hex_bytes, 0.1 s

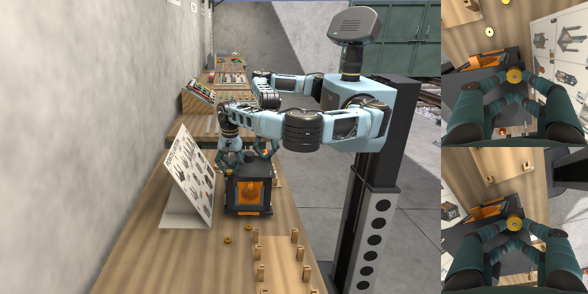R 176 482 1051, -3 100 -8, 95 0 -31, 18, tips 16 -17 130, 19 17 130, -19 5 126, -19 -5 126. L 34 481 942, 2 100 8, -97 0 23, 18, tips 20 17 130, 19 -17 130, -19 -5 126, -19 5 126. Base. Camera 676, 0 39 92, 100 0 0

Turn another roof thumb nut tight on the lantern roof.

800800800800800800F4E7F374084080D92688080089A85A80074D85A8058007F1800800800F7080D89A8407F36DA88080074D85A80089A85A800800800
